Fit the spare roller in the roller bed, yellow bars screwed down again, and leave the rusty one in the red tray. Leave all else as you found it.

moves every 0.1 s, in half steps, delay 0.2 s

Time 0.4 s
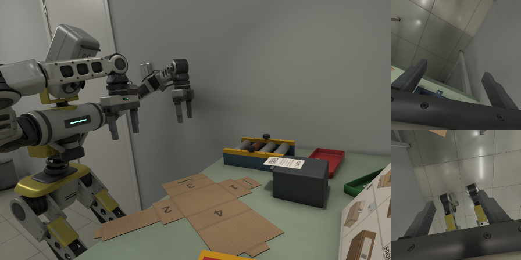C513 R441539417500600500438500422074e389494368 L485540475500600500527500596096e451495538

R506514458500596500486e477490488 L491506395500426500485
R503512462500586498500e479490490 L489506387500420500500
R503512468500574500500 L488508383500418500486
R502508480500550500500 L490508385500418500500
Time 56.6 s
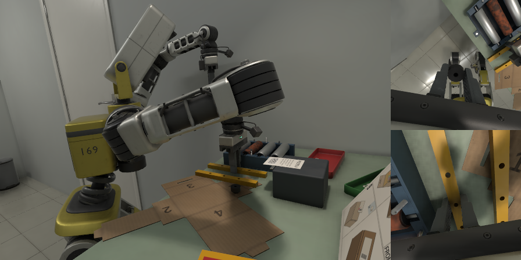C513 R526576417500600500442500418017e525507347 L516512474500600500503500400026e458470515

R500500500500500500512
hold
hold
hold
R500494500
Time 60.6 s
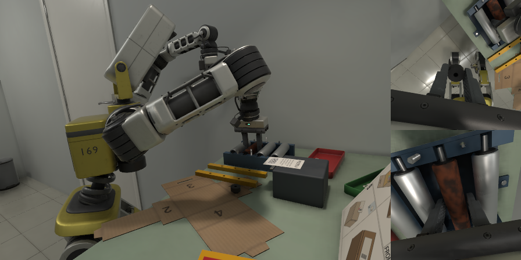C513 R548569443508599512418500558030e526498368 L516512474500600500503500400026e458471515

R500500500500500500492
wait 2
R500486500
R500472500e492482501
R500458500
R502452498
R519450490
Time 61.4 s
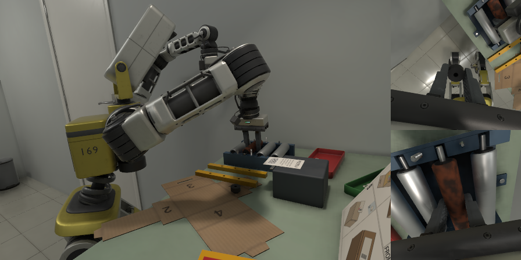C513 R548566443508599512418500558030e525495368 L516512474500600500503500400026e458471515

R540456479498502500500
R565470465498506500500
R584486455498506500500
R595496448498506498500
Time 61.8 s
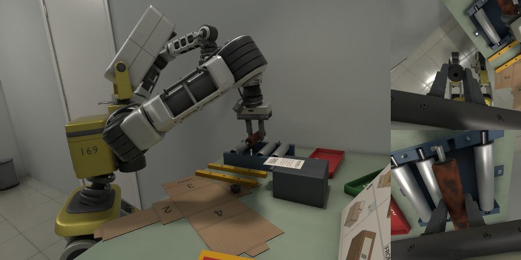C513 R553556440508599511419500558030e524494366 L516512474500600500503500400026e458471515

R597500448500506498500
R599500448498508498500
R599502448498508498500
R597506450498506496500
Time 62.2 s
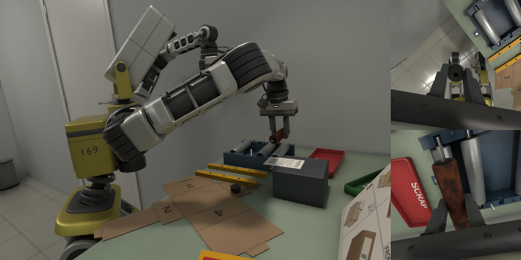C513 R571555431509599510421501562030e526498365 L516512474500600500503500400026e458471515

R590514451498506498500
R567528466498504498500
R544540480
R523536490500502498500
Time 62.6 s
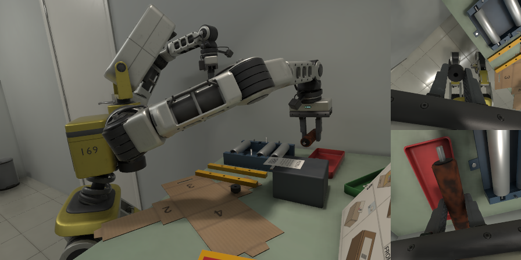C513 R594557418510599508425502566030e530507372 L516512474500600500503500400026e458471515

R508528497
R502514498
R500504500
hold
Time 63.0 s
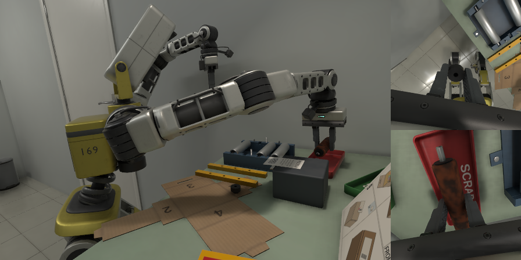C513 R598564416511599508426503567030e531511373 L516512474500600500503500400026e458471515

hold
hold
R498510502502500502500
R496524502504500504500
R496536500
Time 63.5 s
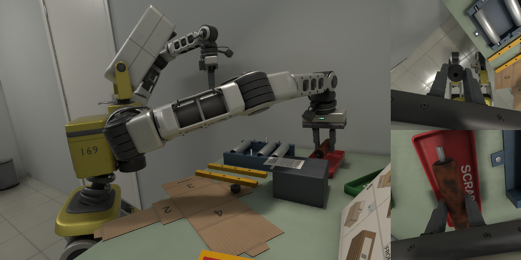C513 R598565416511599509426502567030e531511373 L516512474500600500503500400026e458471515

R498540500502500502500
R500534500
R500522500
R500510500
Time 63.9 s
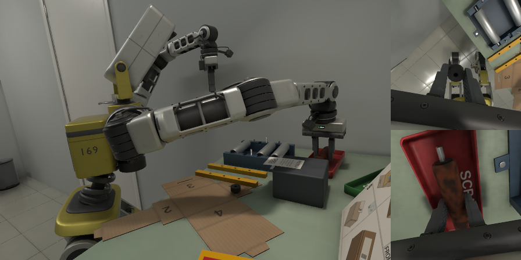C513 R597572417509599510426500567030e532514372 L516512474500600500503500400026e458471515

hold
hold
R500502500500500500510
R500502500500500500507
hold
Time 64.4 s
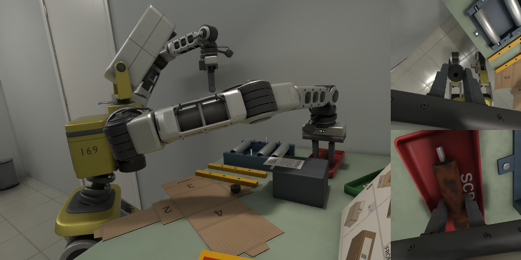C513 R597574417509599511426500567030e532515371 L516512474500600500503500400026e458471515

hold
R498492500
R498482500
R500466500
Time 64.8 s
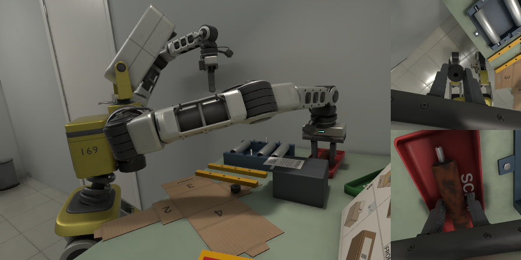C513 R597574417509599511426500567037e532515371 L516512474500600500503500400026e458471515

R502452500
R505448488500504498500
R513456467498510496500
R523474442499518494500e492478471
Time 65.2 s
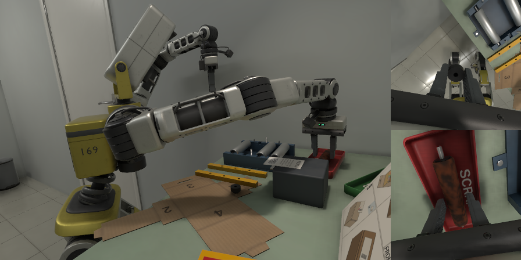C513 R598566416510599511426500567037e531511371 L516512474500600500503500400026e458471515

R533492420501524490500
R538504405501528488503
R541508399499530488500
R538508403499530488500
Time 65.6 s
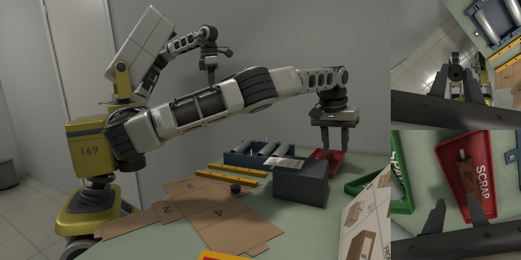C513 R603562402517598509436504577038e530509362 L516512474500600500503500400026e458470515

R536508411499528488500
R528506428499522490500
R518506451499514494500
R510502475500508496500
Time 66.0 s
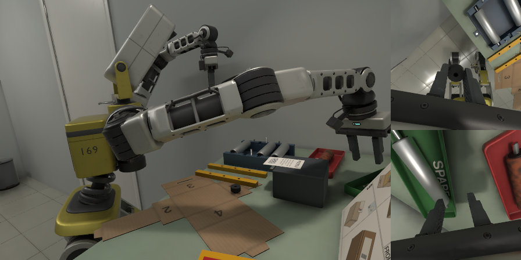C513 R611563382527596504455509589040e529510354 L516512474500600500503500400026e458470515

hold
R500500500
hold
R500500500
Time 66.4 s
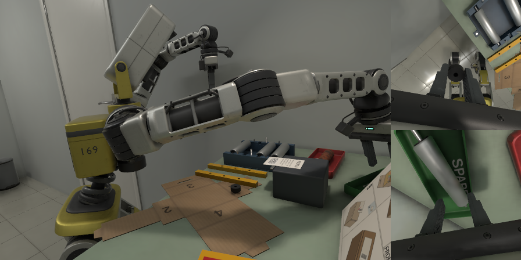C513 R613564377529596502460510591040e528511353 L516512474500600500503500400026e458470515

R496502496498494502500
R491508489498484504500
R485512483498474506497
R482516478495468508500
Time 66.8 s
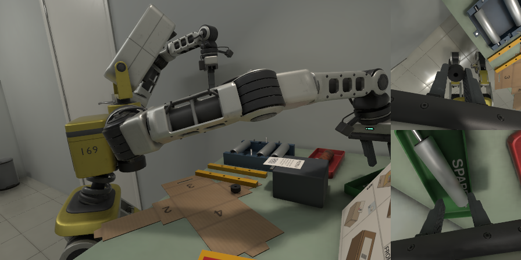C513 R612564377528596502457511589040e528511352 L516512474500600500503500400026e458470515

R483522483495470508500
R491530489498480504500
R496534496
R498530500500498500500
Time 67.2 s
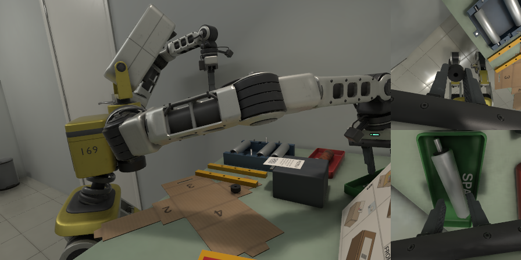C513 R609568373523597505438511578037e528513348 L516512474500600500503500400026e458470515

R500520500
R500510500
R500504500
R500502500
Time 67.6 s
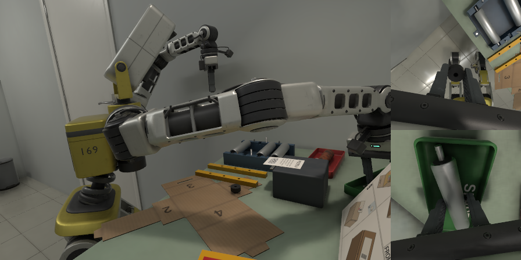C513 R609574373523597505437511577037e528515348 L516512474500600500503500400026e458470515

hold
R500500500500500500485
hold
hold
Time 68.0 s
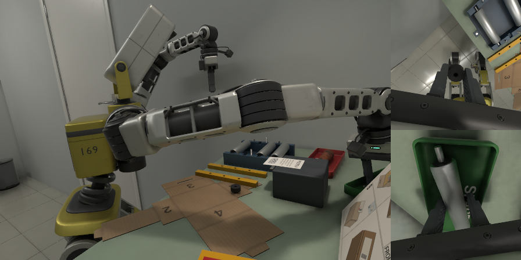C513 R609574373523597505437511577037e528515348 L516512474500600500503500400026e458470515

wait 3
R500486500
R500470500
R500444502
R498426504
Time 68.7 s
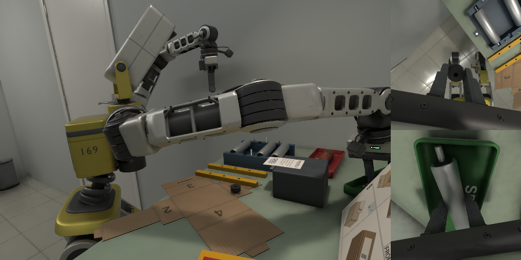C513 R609573373523597505437511577030e528514348 L516512474500600500503500400026e458470515

R489414515500498502500
R473414530
R451438556502494502500e481454488
R435468575502492502500e476462478
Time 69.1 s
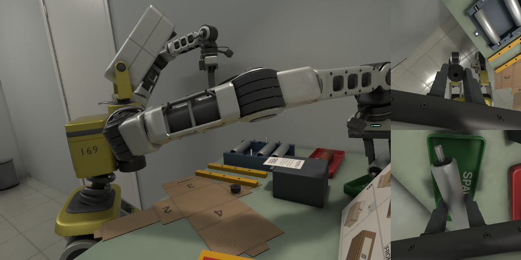C513 R607557375522597506436510576030e526507349 L516512474500600500503500400026e458470515

R427490582502490502500e482472480
R427498586504490502500e487478489
R425500586504490504500
R425500586504490504500
